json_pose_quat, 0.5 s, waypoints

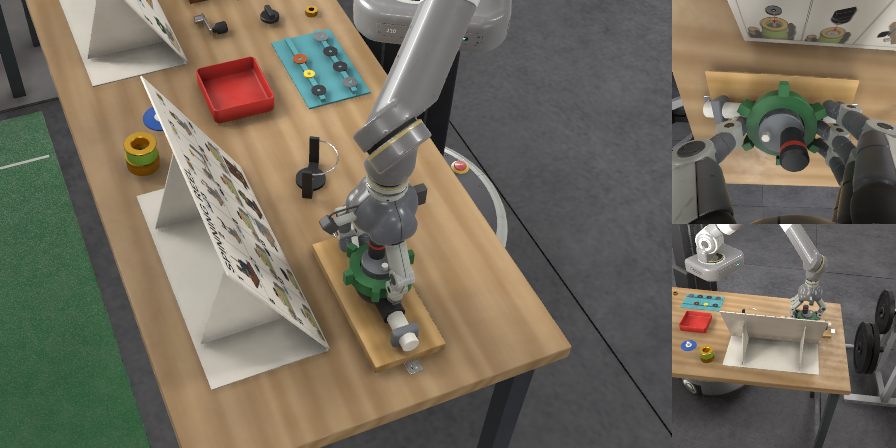R 689 3 89, -1 0 -100, -86 -51 1, 87, tips 0 -59 176, 30 57 178, 0 52 178, -30 56 178. Camera 1629 29 1272, -65 -7 -76, -14 99 3
{"arm": {"position": [0.689, 0.003, 0.089], "rotation": [0.003, 0.870, -0.493, -0.004], "gripper": 0.087, "thumb": [0.000, -0.059, 0.176], "index": [0.030, 0.057, 0.178], "middle": [0.000, 0.052, 0.178], "ring": [-0.030, 0.056, 0.178]}}

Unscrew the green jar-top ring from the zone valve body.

{"arm": {"position": [0.692, 0.002, 0.092], "rotation": [-0.002, 1.000, 0.005, -0.002], "gripper": 0.072, "thumb": [0.000, -0.034, 0.173], "index": [0.030, 0.043, 0.177], "middle": [0.000, 0.034, 0.176], "ring": [-0.030, 0.041, 0.177]}}
